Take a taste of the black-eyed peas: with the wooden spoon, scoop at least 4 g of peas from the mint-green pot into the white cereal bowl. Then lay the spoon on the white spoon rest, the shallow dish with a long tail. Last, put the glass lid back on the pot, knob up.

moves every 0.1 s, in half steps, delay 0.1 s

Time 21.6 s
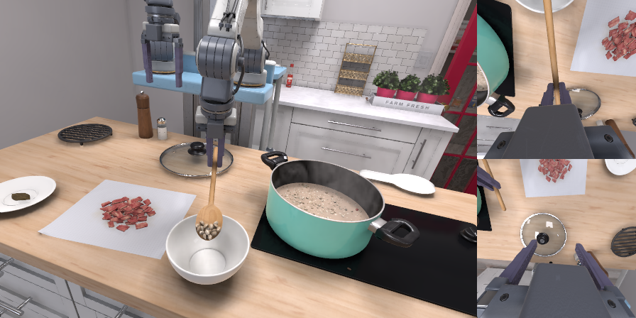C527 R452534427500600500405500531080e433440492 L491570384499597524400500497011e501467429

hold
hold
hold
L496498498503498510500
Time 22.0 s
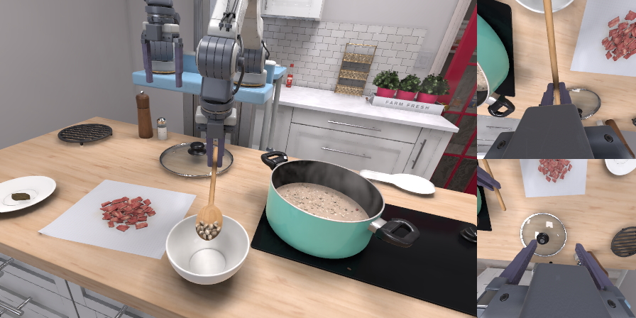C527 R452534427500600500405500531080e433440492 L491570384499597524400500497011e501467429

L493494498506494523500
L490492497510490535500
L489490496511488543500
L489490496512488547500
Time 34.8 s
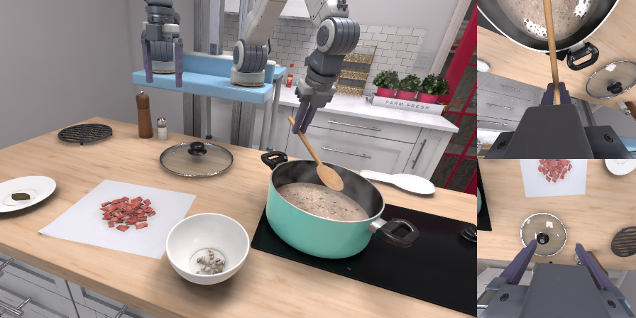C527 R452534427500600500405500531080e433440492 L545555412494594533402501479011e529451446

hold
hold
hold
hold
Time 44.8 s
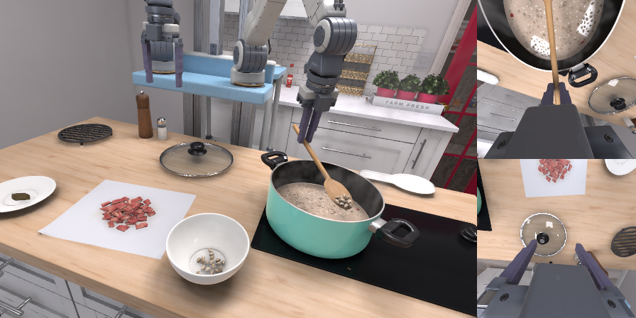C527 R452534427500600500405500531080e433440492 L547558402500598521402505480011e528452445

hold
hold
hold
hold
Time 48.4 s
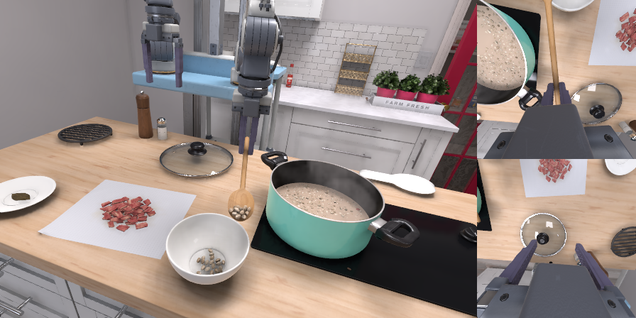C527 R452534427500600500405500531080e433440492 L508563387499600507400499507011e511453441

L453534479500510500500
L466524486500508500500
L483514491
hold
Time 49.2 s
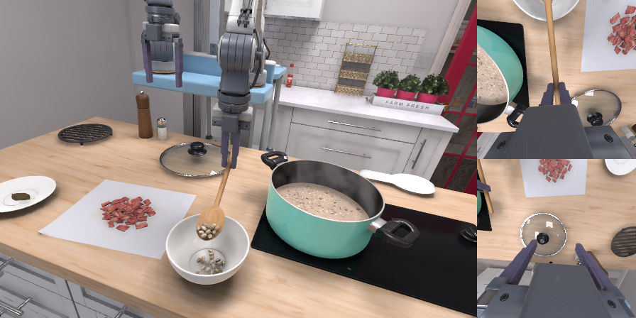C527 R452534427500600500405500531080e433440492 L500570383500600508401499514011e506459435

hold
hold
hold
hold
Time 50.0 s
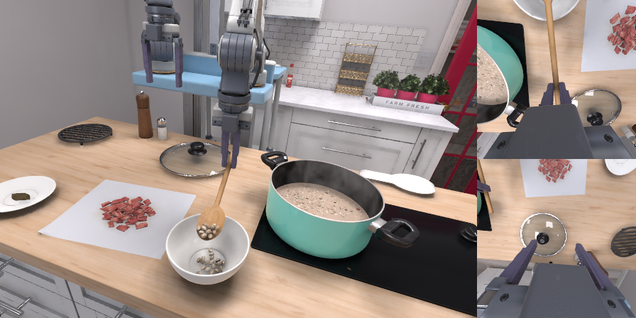C527 R452534427500600500405500531080e433440492 L500570383500600508401499514011e506459435

hold
hold
hold
hold
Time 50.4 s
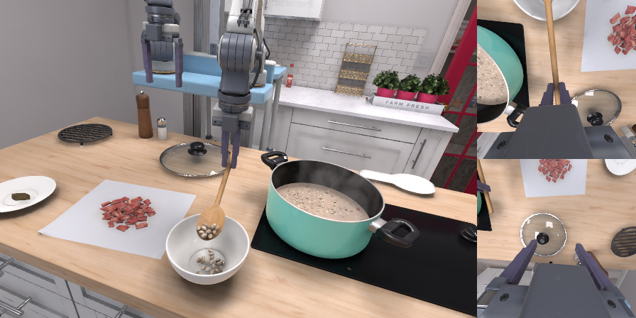C527 R452534427500600500405500531080e433440492 L500570383500600508401499514011e506459435

hold
hold
hold
hold
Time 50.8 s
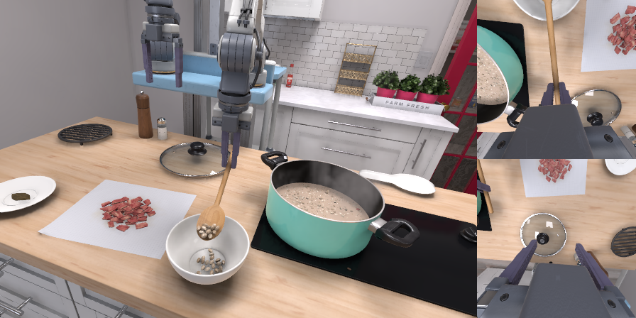C527 R452534427500600500405500531080e433440492 L500570383500600508401499514011e506459435

hold
hold
hold
hold
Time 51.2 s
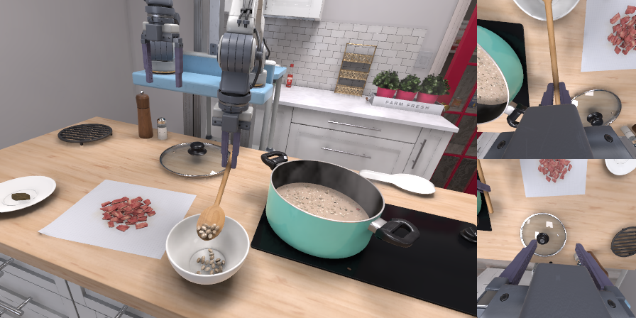C527 R452534427500600500405500531080e433440492 L500570383500600508401499514011e506459435

hold
hold
hold
hold
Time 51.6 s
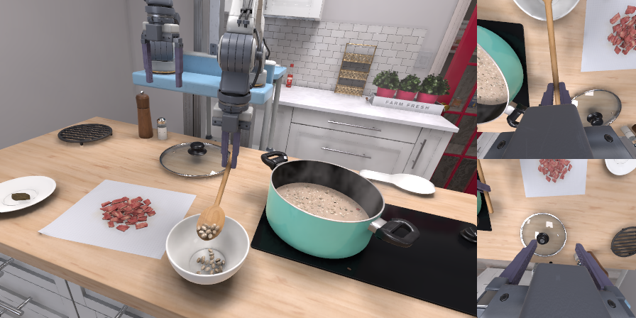C527 R452534427500600500405500531080e433440492 L500570383500600508401499514011e506459435

hold
hold
hold
hold
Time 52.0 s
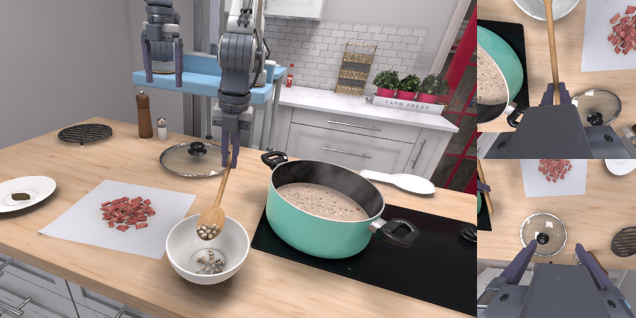C527 R452534427500600500405500531080e433440492 L500570383500600508401499514011e506459435

hold
hold
hold
hold
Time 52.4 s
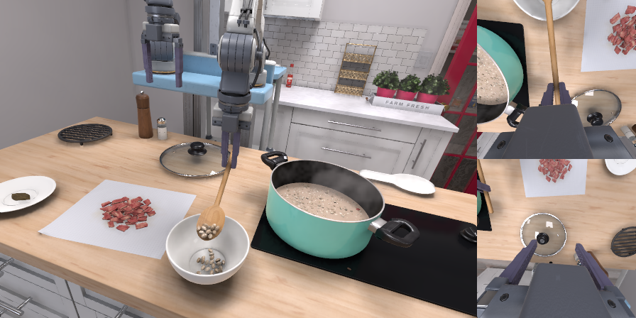C527 R452534427500600500405500531080e433440492 L500570383500600508401499514011e506459435

hold
hold
hold
hold
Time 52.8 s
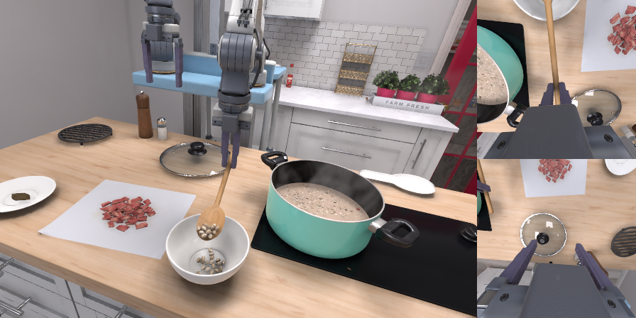C527 R452534427500600500405500531080e433440492 L500570383500600508401499514011e506459435

hold
hold
hold
hold
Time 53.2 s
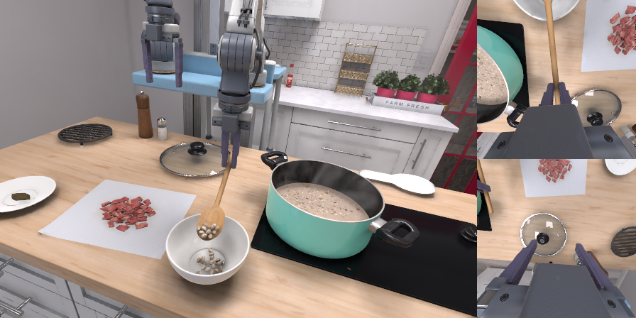C527 R452534427500600500405500531080e433440492 L500570383500600508401499514011e506459435

hold
L496496501506498511500
L492494499510494523500
L489492499515492534500
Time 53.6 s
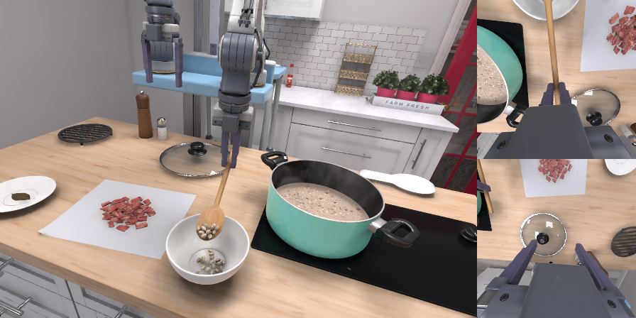C527 R452534428500600500405500531080e433440492 L499569384497600510401496513011e506459435

L488490497517490540500
L489490499519488543500
L490488497519488543500
L492490496519488543500
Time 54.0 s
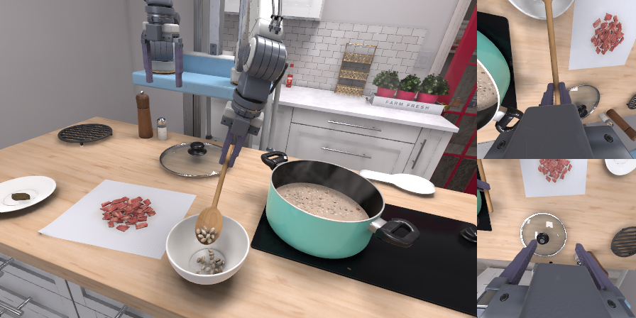C527 R452534427500600500405500531080e433440492 L498568383474595519404473505011e512463431

L493488495519488543500
L495488494519488543500
L497488492519488543500
L498490494519488543500
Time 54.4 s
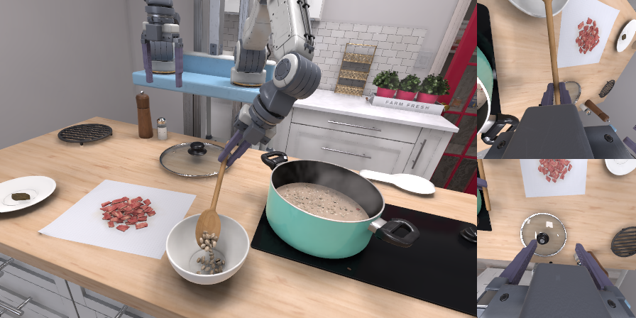C527 R452534427500600500405500531080e433440492 L496566382450583526414449495011e520470426

L499490493519488543500
L502490493520490541500
L502492493516490536500
L502494496511494524500
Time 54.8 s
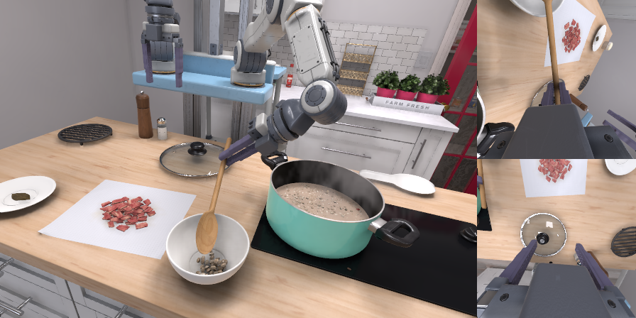C527 R452534427500600500405500531080e433440492 L496564381430564531429431483011e527480421

hold
hold
hold
hold
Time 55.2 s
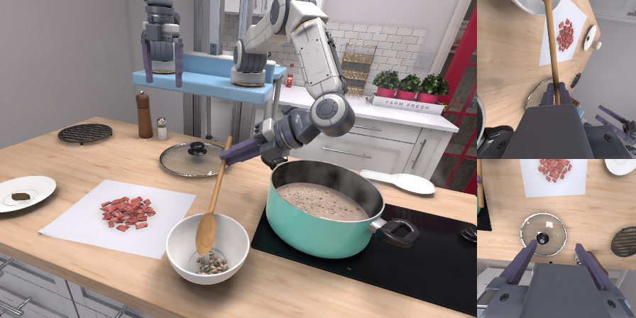C527 R452534427500600500405500531080e433440492 L497564381424557531436427479011e530485420

hold
hold
L500500500
hold
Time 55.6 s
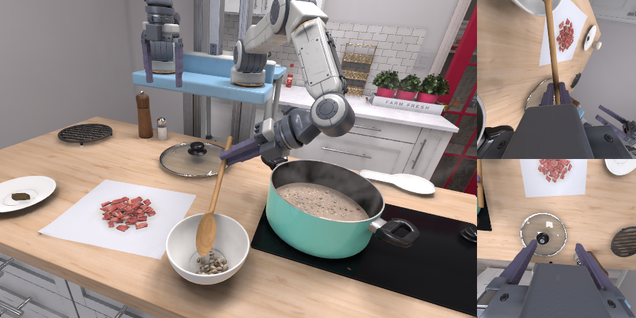C527 R452534427500600500405500531080e433440492 L497564381424557531435427479011e530485420

hold
hold
hold
hold
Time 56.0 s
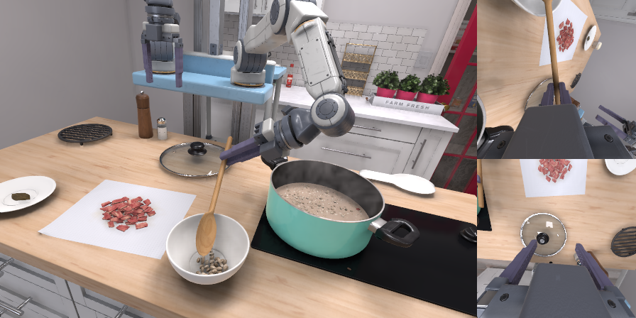C527 R452534427500600500405500531080e433440492 L497564381424558531435427479011e530485420

hold
hold
hold
hold
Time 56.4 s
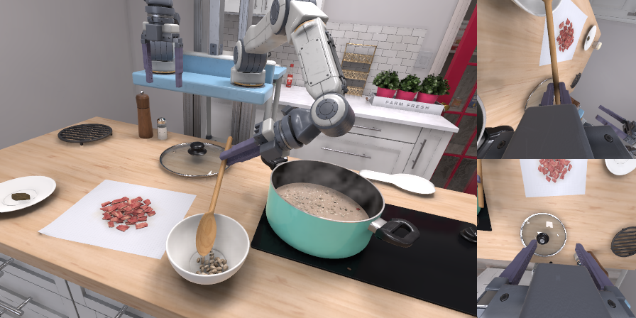C527 R452534427500600500405500531080e433440492 L497564381424558531435427479011e530485419

hold
hold
hold
hold
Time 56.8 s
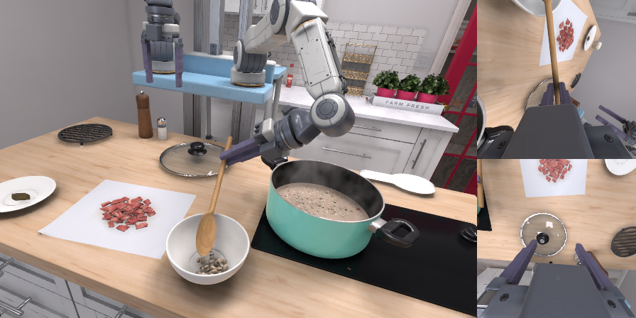C527 R452534427500600500405500531080e433440492 L497564381424558531435427479011e530485419

hold
hold
hold
hold
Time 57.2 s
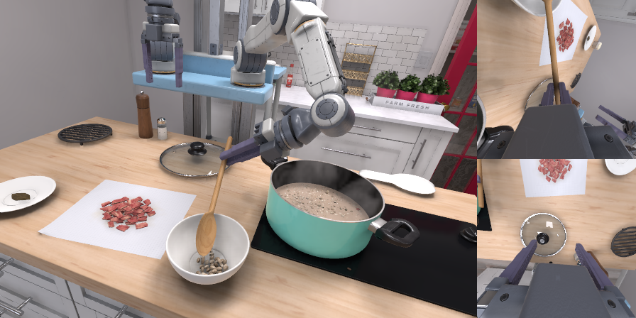C527 R452534427500600500405500531080e433440492 L497564381424558531435427479011e530485420

hold
hold
hold
hold
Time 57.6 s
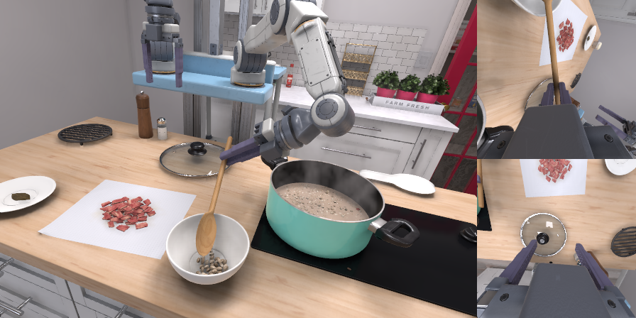C527 R452534427500600500405500531080e433440492 L497564381424558531435427479011e530485420

hold
hold
hold
hold
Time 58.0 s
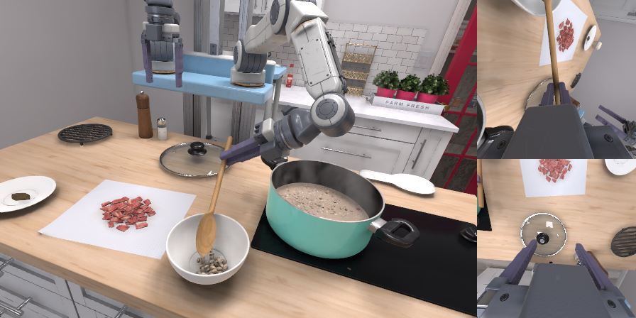C527 R452534427500600500405500531080e433440492 L497564381424558531435427479011e530485420

hold
hold
hold
hold
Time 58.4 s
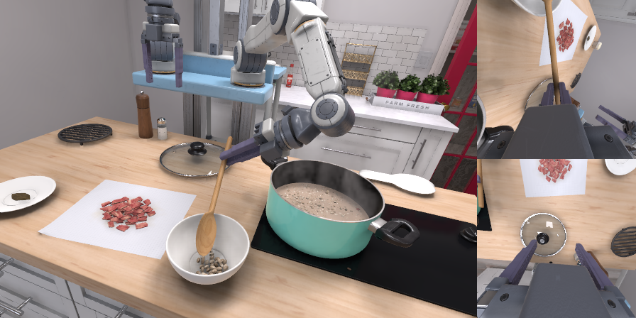C527 R452534427500600500405500531080e433440492 L497564381424558531435427479011e530485420

hold
hold
hold
hold
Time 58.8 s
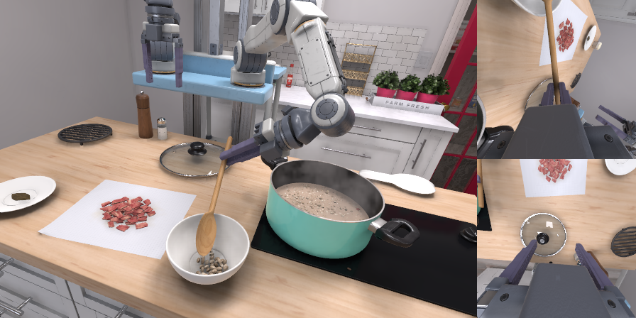C527 R452534427500600500405500531080e433440492 L497564381424558531435427479011e530485420

hold
hold
hold
hold
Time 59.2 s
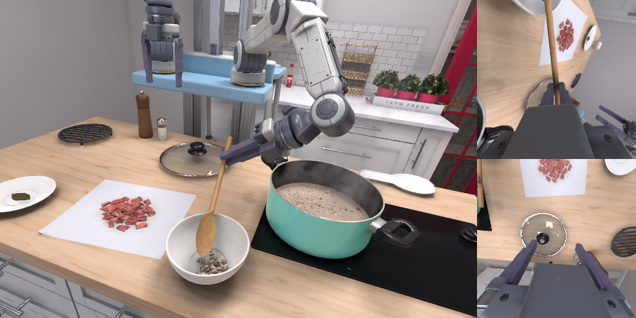C527 R452534427500600500405500531080e433440492 L497564381424558531435427479011e530485420

hold
hold
hold
L504474505500498500500
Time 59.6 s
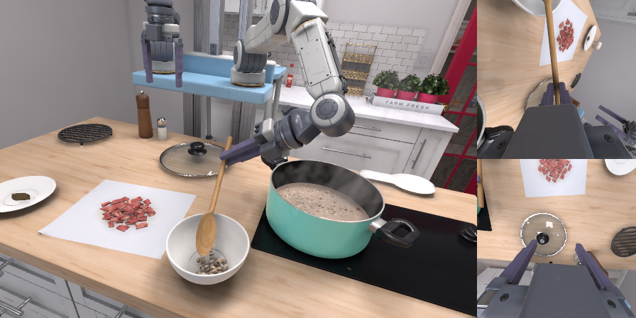C527 R452534427500600500405500531080e433440492 L497564381424558531435427479011e530485420

L512450511500496497500
L528426526500488490500
L545418544500482484500
L560412557501478482500
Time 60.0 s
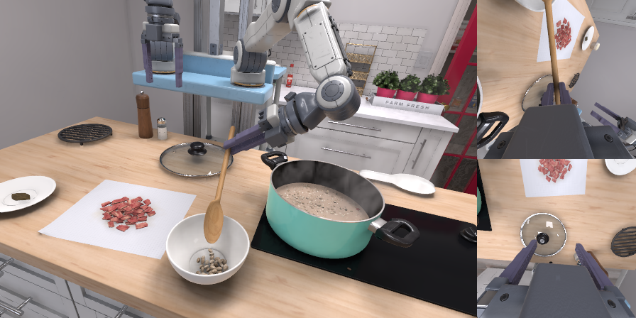C527 R452534427500600500405500531080e433440492 L499556383425560528434429476011e531479423

L570412562501474479500
L577420564501474479500
L581432566501472476500
L586452567501472476500
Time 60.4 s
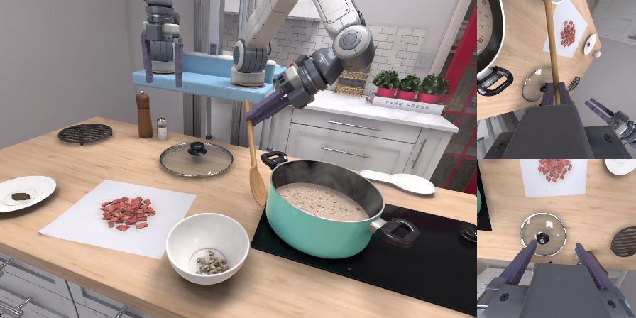C527 R452534427500600500405500531080e433440492 L511542393429569517431437465011e533460438

L591472566501472476500
L595490565501472476500
L598502562501474476500
L600510561501474476500
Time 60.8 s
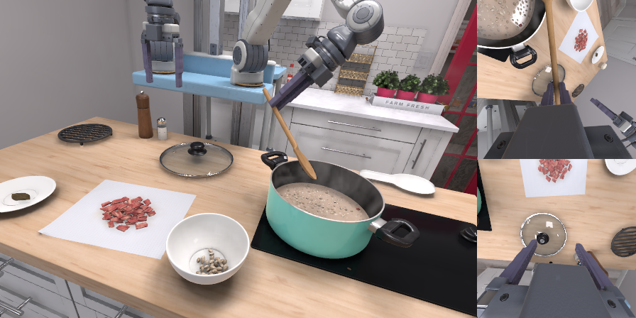C527 R452534427500600500405500531080e433440492 L526537405437578506430447453011e535448453

L600514558501474476500
L603516556501472476500
L605516555501472476500
L605518552501472476500
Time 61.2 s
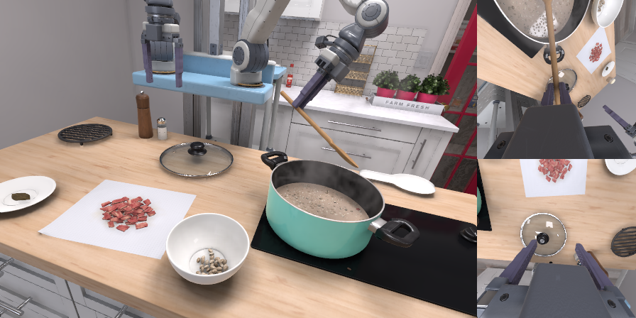C527 R452534427500600500405500531080e433440492 L543539414448586497431457442011e537444462

L607520551501472476500
L610522548501472476500
L611524547501472476500
L612534544501472476500
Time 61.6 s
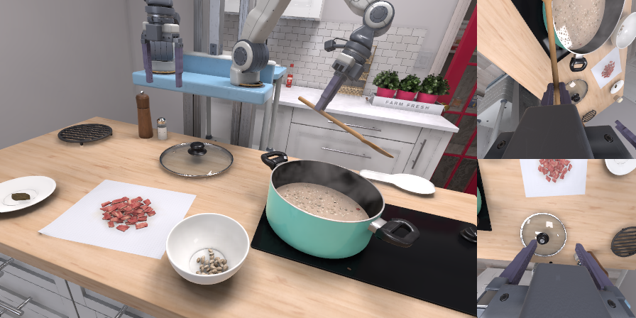C527 R452534427500600500405500531080e433440492 L564543424463592490438467429011e541443470

L613546543501472476500
L610566538501472476500
L606582533501472476500
L598598527500474477500
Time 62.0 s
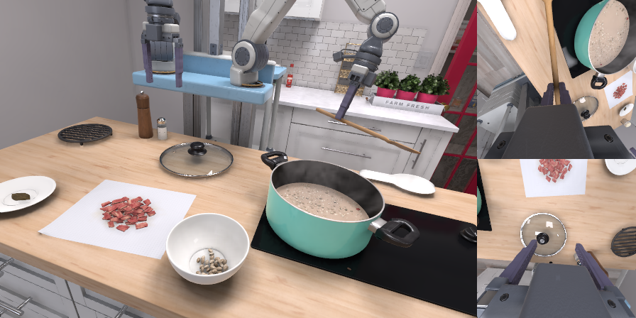C527 R452534427500600500405500531080e433440492 L580551430476596486445475420011e546445471

L591608525500474477500
L587614520500476477500
L583614518501476479500
L572610514501480482500
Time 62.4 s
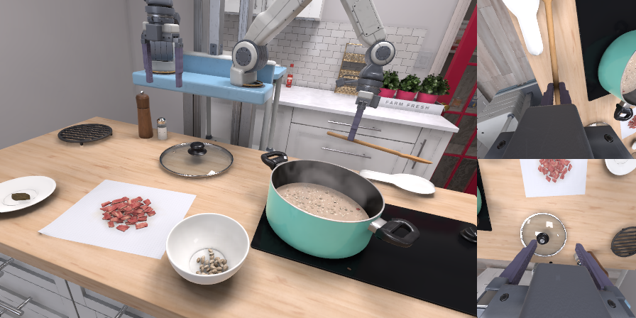C527 R452534427500600500405500531080e433440492 L598572435492598484456482412011e560454468

L560600511500484484500
L536580507500490490500
L521560504
L506534501
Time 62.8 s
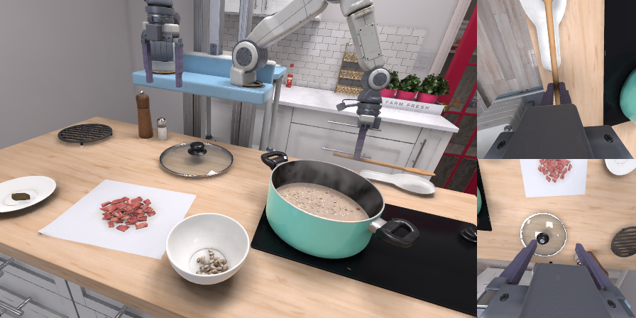C527 R452534427500600500405500531080e433440492 L605585436499599484462485409011e567462466

hold
hold
hold
hold
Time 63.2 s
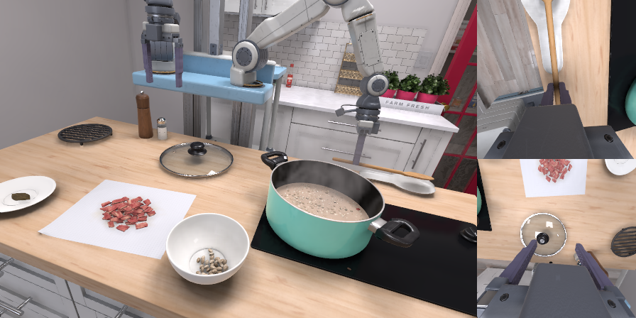C527 R452534427500600500405500531080e433440492 L606589436500599484462485409011e569464465

hold
hold
hold
hold
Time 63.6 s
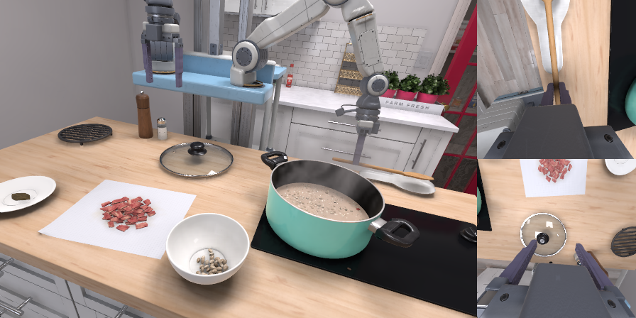C527 R452534427500600500405500531080e433440492 L605589436500599484462485409011e569464465

hold
hold
hold
hold
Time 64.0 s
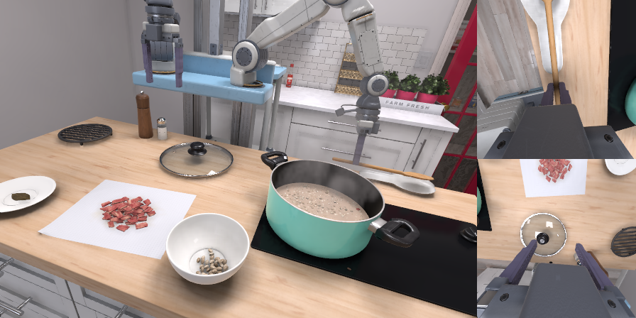C527 R452534427500600500405500531080e433440492 L605589436500599484462485409011e569464465

hold
hold
hold
L500514500500500497500
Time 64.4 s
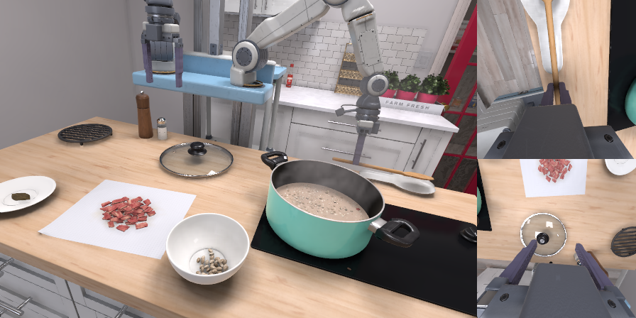C527 R452534427500600500405500531080e433440492 L605589436500599484462485409011e569464465

L501528502
L500536500
L500530500499500498500
L500518500
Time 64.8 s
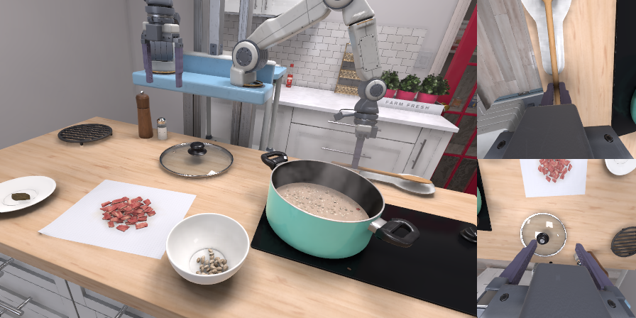C527 R452534427500600500405500531080e433440492 L606593436501599484462485409011e571467464

L500508500499500498513
hold
hold
hold
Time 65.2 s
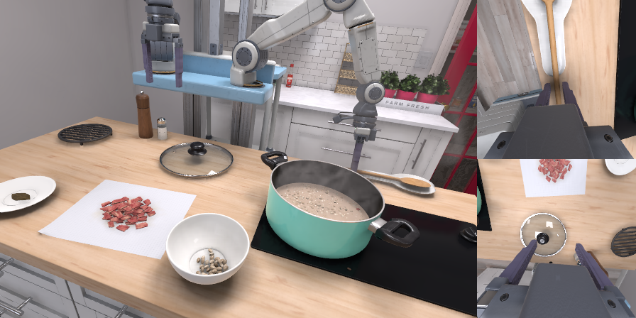C527 R452534427500600500405500531080e433440492 L606595436501599483462485409024e572468464

hold
hold
hold
hold
